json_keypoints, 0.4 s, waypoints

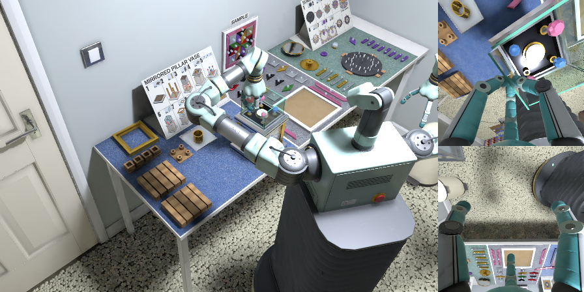R 304 -452 254, 0 0 -100, 0 100 0, 142, tips 0 -82 147, 71 41 147, -71 41 147. L 455 219 260, 3 -3 -100, 55 -83 4, 0, tips 0 10 146, 6 -4 146, -6 -4 145. Base. Camera -705 610 1329, 67 -15 -73, -21 -98 1
{"right": {"points": [303.8, -451.7, 374.2, 303.6, -532.7, 254.2, 303.6, -370.6, 254.2], "thumb": [0.0, -81.9, 146.7], "index": [70.7, 40.8, 146.7], "middle": [-70.7, 40.8, 146.7]}, "left": {"points": [451.8, 221.8, 380.1, 460.5, 210.2, 260.6, 449.3, 227.1, 259.8], "thumb": [0.0, 10.1, 146.1], "index": [5.6, -4.0, 145.8], "middle": [-6.2, -4.2, 145.3]}, "base": [0.0, 0.0, 0.000]}

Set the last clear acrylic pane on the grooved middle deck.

{"right": {"points": [303.9, -451.5, 374.2, 303.7, -532.6, 254.3, 303.7, -370.5, 254.2], "thumb": [0.0, -81.8, 146.7], "middle": [-70.7, 40.8, 146.8]}, "left": {"points": [452.2, 222.0, 371.3, 460.9, 210.5, 251.7, 449.8, 227.2, 251.0], "thumb": [0.0, 9.1, 145.5], "index": [4.7, -3.0, 144.7], "middle": [-5.1, -3.2, 144.2]}, "base": [0.0, -0.1, 0.000]}
